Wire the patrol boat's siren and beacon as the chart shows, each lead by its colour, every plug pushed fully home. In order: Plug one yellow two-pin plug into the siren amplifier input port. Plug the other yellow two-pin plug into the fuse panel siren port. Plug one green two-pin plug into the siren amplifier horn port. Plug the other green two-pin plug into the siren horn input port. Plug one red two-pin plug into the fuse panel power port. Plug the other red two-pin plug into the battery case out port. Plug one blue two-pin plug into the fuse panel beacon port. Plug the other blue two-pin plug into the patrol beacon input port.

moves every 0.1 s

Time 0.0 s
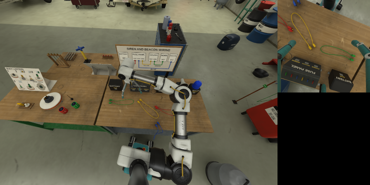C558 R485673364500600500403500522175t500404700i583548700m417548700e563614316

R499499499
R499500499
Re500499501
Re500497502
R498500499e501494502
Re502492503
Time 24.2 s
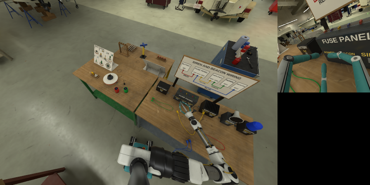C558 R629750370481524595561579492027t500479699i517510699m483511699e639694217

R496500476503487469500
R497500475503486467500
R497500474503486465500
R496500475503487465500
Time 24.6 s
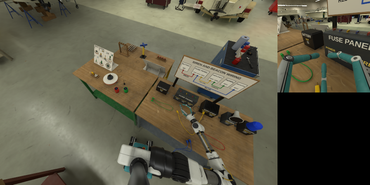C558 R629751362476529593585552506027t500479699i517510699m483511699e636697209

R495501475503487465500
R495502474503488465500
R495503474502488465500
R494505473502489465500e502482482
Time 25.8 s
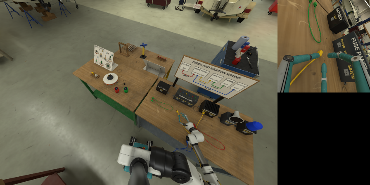C557 R626764339487546588583457535027t500479699i517510699m483511699e623703189

R498509496
R498503499500500499500
R498500500
hold
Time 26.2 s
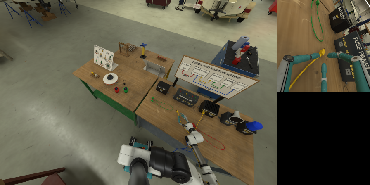C557 R626766338487547588582456536027t500479699i517510699m483511699e622705188

hold
R499500508
R499502516500499500500
R498505526
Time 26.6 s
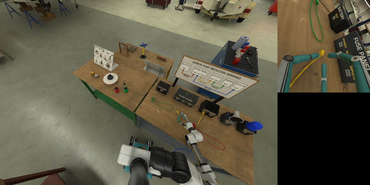C557 R626766341487546588582456536027t500479699i517510699m483511699e622706190

R497507532499498500500
R494509532
R493510528
R493513518
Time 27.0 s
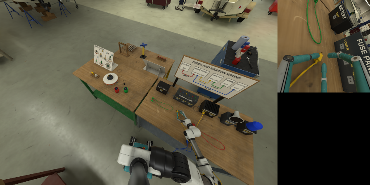C558 R625769351485547587582456537027t500479699i517510699m483511699e623711199

R494513510t500502500i498499500m501499500
R496512504t500508500i493496500m506496500
R498508501t500511500i491495500m509494500
R498505500t500503499i496498499m504497499
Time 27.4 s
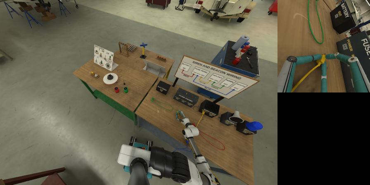C558 R624773353485547587582456537012t500487700i510506699m489508699e622714202

Rt500508496i489494495m511493495
Rt500515494i482489491m519486491
Rt500518493i479488490m521484490
Rm520483490
Ri481489491m519483490
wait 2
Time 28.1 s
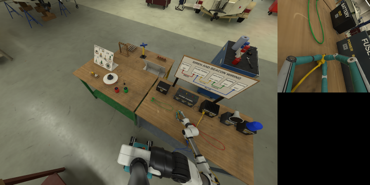C557 R624774353486547587582456537008t500489698i506504697m491508698e622714202

R500488499500501501500
R503477499499502504500
R507465499498506510500t500514496i486492494m515484492
R510461499497510518500t500511497i490494496m511486494
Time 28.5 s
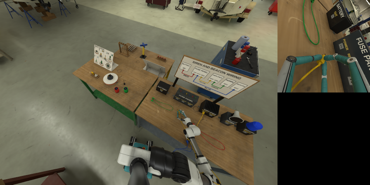C558 R626767353486547587586462535007t500488698i505503697m491507698e623712201

R512463499497514525500
R514467499497516529500t500512496i491495496
R516475499498518531500
R516480498499519531500
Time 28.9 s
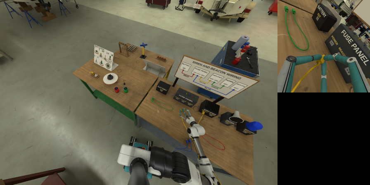C558 R631757352487546588598492519008t500487698i505503697m490506698e622712199

R516487498500519532500
R517490499501519532500
R518494500501519532500m511486494
R519497501502520532500
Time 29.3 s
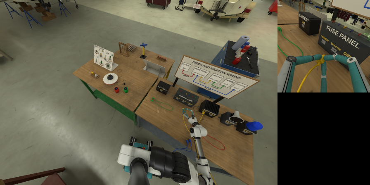C558 R637754352490541591596527498008t500487699i505503697m490506698e617718199

R518500502503519532500
R519503502504519531500
R520506503505519531500i492494497
R521509505505518532500
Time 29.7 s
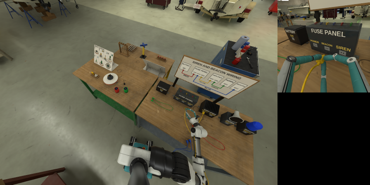C558 R644755354496535594578559481008t500487699i505503697m490506698e609726201

R522512508506518532500
R523515511507517532500
R524519514506515529500t500514495i493495496m511486494
R525521517506513525500
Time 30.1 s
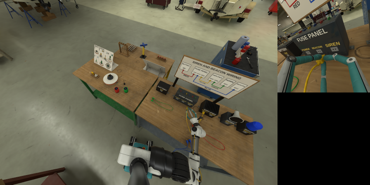C558 R653760358502528596549583475008t500487698i505503697m489506698e603733208

R522520518504509517500
R518518516i493495497m512485494
R511511511501502504500
hold
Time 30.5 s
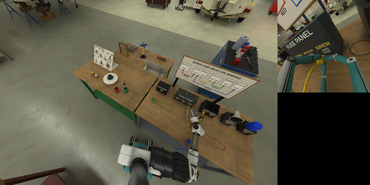C558 R659766362505525597537589475008t500487698i505503697m489506698e602735216

hold
hold
hold
R500498501500500498500i494495498m512485493
R502497503500500497500
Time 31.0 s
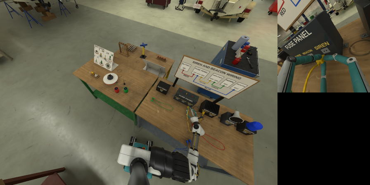C558 R659766363505525597537589475008t500487698i505503697m489506698e603735217

R503497504500501495500
R503497505499501495500
R503498504
R502498505
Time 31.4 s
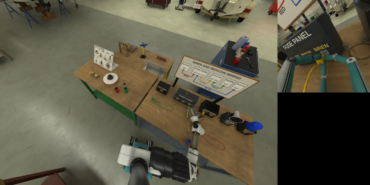C558 R661766364507526596541587474008t500487698i505503697m489506698e603735219

R501499506t499515495i495495497
R500500507
R500501506
R501502505
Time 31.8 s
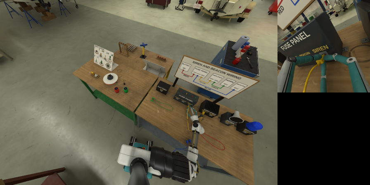C558 R661767366507526596542587474008t500487698i505502697m489506698e604735221

R501503504t499516494i494495497m514484492
R502503505t499518493i492493496m516482491
R502502506t499519492i489492494m519480489
R502500507500500500500t499518493i488491494m520479488
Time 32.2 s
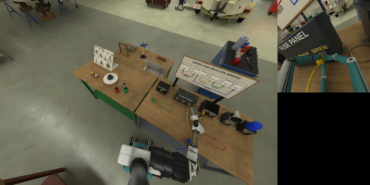C557 R663767368507525597542587474007t500487698i505502697m489506698e604735223

R501500506
Rt499518494i489492495
hold
hold
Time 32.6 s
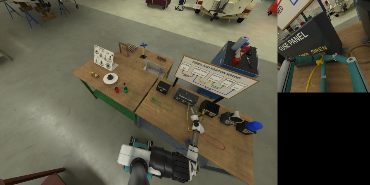C557 R663767369507525597542587474007t500487698i505502696m490505698e605735224

R498500505500505500500t499527489i481488491m528475483
R497500506500509500500t499529488i479487489m530473481
R496500507500511500500t499529487m530473480e477514507
R497499509500509500500t499526489e478513511
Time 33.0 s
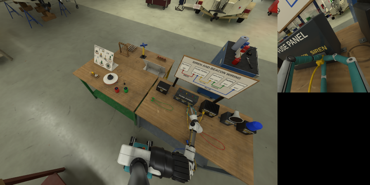C557 R663767369515525596540587471006t500488697i504502696m490506698e601738225

R499499510500506500500
R501499512
R502499514t500526490i472485485m533481483
R502499515
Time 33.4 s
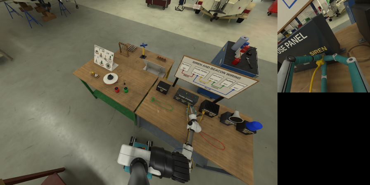C557 R664767370518525595539587470005t500489696i503502696m491508698e597740227

hold
hold
hold
R499499507t500518493i481487490m524483488
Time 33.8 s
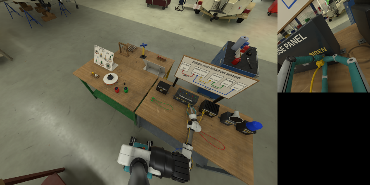C557 R664767371518525595539587470004t500490696i502503695m492509698e596740228

R499499504t500506498i493496497m508494497
R498498501t500499500i501500500m499500500
R497498496t500499500i501500500m499500500
R494497487t500498500i502501501m499500500
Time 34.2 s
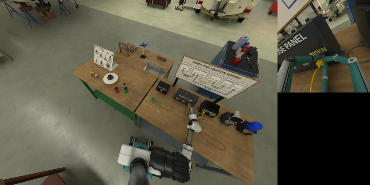C558 R663767369518525595539587470009t500488696i504504695m490510698e596740226

R492494476t500498500i502501501m498500500
R496487461t500498500i502501500
R499478453500499499500m498500499
R485472464500494494500t500499501i505503501m497501500
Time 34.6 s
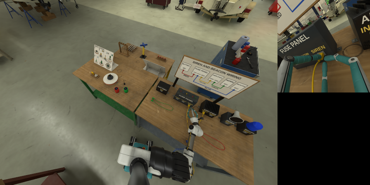C558 R663763357518525595539587469013t500485696i506505696m488511698e594740216

R465470483501487488500t500497502i509504503m496500501e519480460
R449474502501480482500t500496502i509504503m496500501e535471468
R442480512502475478500t500496502i507502502e549462477
R443487516502473476500i504501501
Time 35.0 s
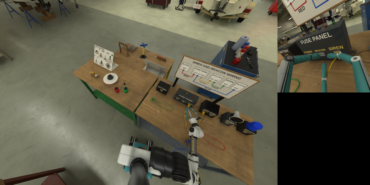C558 R647756358503522597560577481026t500481699i516509699m483511699e601733206

R444490516503471475500i502501501
R446492517504471474500t500499500m499499500
R447492517505470474500
R447493517506470474500
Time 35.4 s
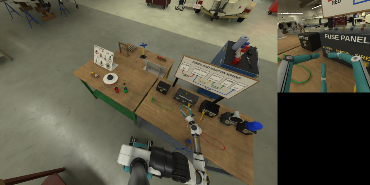C558 R628754363478521595582557506028t500480699i517510700m482510699e612725207

R447494517507470475500
R448496517508471475500
R448498518509471474500
R448499518509472474500
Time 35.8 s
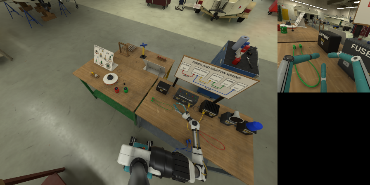C558 R610753368455522587587531537028t500479699i517510700m482510699e613727217

R447500518510473474500
R447501518510473473500
R447503518511474473500
R446504519511474472500
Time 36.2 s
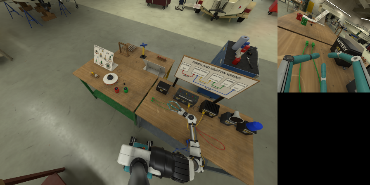C558 R593755373439529574577500564028t500479699i517510700m482510699e614728229

R445506519512475472500
R444508519512476472500
R442510519512478472500
R443514518512480474500
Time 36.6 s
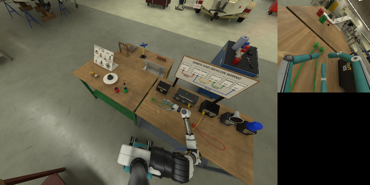C558 R574759379431540561553470579028t500479699i517510700m482510699e613728241

R446516517510484478500
R456517514507489485500
R466515511504494491500
R479510506
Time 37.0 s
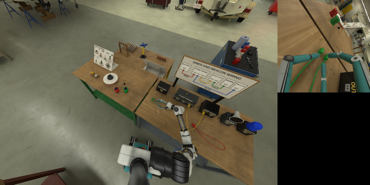C558 R561765383431547556537456582028t500479699i517510700m482510699e609730249

hold
hold
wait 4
R499500499
R499500498
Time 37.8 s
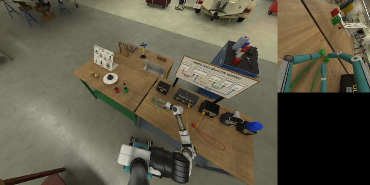C558 R560766383432547556536455582028t500479699i517510700m482510699e608731250

hold
hold
hold
R494500505
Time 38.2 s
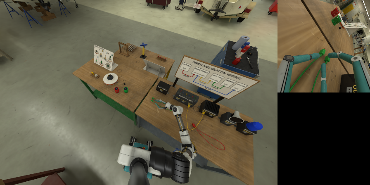C558 R560766383432547556536455582028t500479699i517510700m482510699e608731250

R488502511
R480504518
R476506522
R475508520500500500500
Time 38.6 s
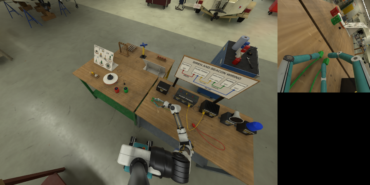C558 R554768388431547556536456582028t500479699i517510700m482510699e605732255

R476510515
R482512509
R488513504t500502500i498498500m502499500
R494512501t500508500i493496500m506497500
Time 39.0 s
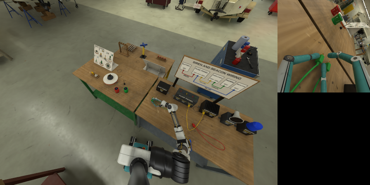C558 R549772392431547556536456582025t500481699i516509700m484509699e600733259

R497508500t500504500i498499500m502499500
R499505500t500506498i492496497m507496498
Rt500513495i483490493m516490494
Rt500520493i475485489m525485489
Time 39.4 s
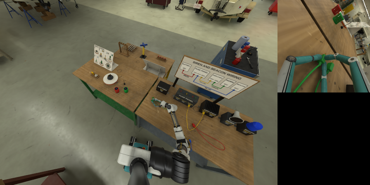C558 R549774392431547556536456582009t500488698i507504697m490507698e599734259

R499499499
Rt500516494i483490492m520487491
Rt500518494i480488491m522485490
hold
hold
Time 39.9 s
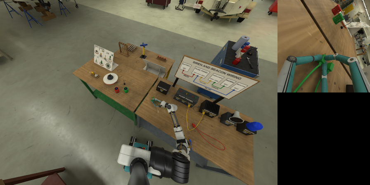C558 R549774392431547556536456582008t500489698i506504697m490508698e599734259

Rt500518493m523485489
hold
R503495498499500500500
R509486495499501501500
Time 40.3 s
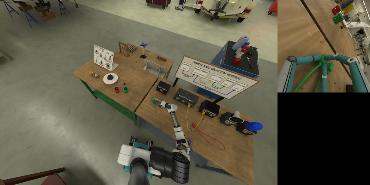C558 R550774392431547555536456582008t500489698i506504697m490508698e600734259

R521477489497505503500
R534469481493511507500t500512496i487492494m515489493
R546468473489518512500
R558468467487523516500
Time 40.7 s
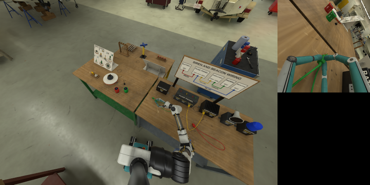C558 R561765386435546561550466580008t500489698i506504697m490508698e605732252

R565473463487526518500i487492495
R569477461487527519500
R571482460489527520500t500514495i485491493m518487492
R572485460490528520500t500513496m517488493
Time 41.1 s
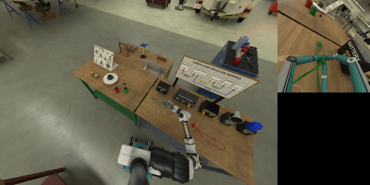C558 R584758375446543572577490563008t500489698i506504697m490508698e612730233

R572488460491527520500e504494444
R572490460493527520500t500512496i487492494m515489493
R572493461494527520500
R573495461495526520500
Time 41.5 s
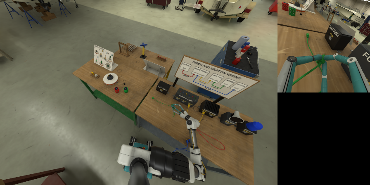C558 R609755364460539583592514537008t500488698i506504697m490508698e612728216

R573496461496526520500
R573498462497525520500
R573500462498524520500
R574501463499524521500
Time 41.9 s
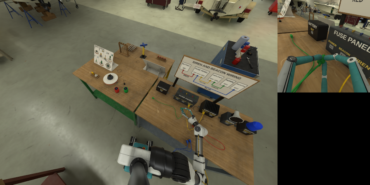C558 R634754352476535591593536511008t500488698i506504697m490508698e610727205

R575502464499523522500
R575503465500522522500
R575504466501521523500
R575506467502520523500t500515495i485491493m518487492
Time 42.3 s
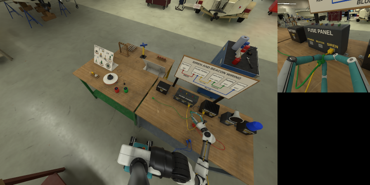C558 R659755342490530595581558490008t500488698i506504697m490508698e608727201

R576507468502519524500t500514495i486492494m516488493
R576509470502518524500t500513495i487492494m515489493
R577511472502517524500t500515495i485491493m518487492
R577513475503515524500t500517494i482489492m520486491
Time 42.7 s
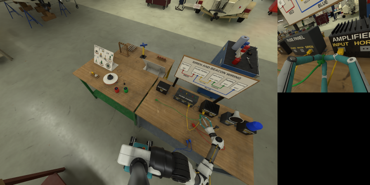C557 R685759332501527596559578478008t500489698i506504697m490508698e610726205

R573514479503513522500t500519493i480488490m523484489
R567516485502510519500t500516494i482489492m520486491
R555515492501507514500t500512496i488492495m515489494
R542513497t500514495i485491493m517487492
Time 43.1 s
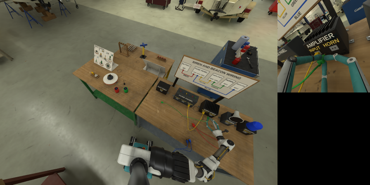C557 R706764328506525597539589475008t500488698i506504698m490508699e619722218

R526509499t500517493i482490491m520486490
R513504499t500519493i480488490m523484489
Rt500512496i487492494m515488493
hold
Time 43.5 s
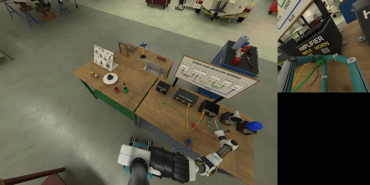C558 R712766328506525597537589475008t500489698i506504697m490508699e624718226

hold
hold
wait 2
R496497499
hold
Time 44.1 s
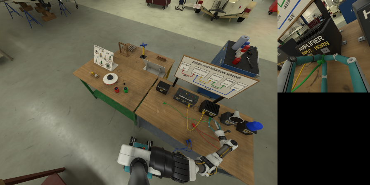C558 R712766328506525597538589474008t500488698i506504697m490508699e624718226

R496496499
hold
hold
hold
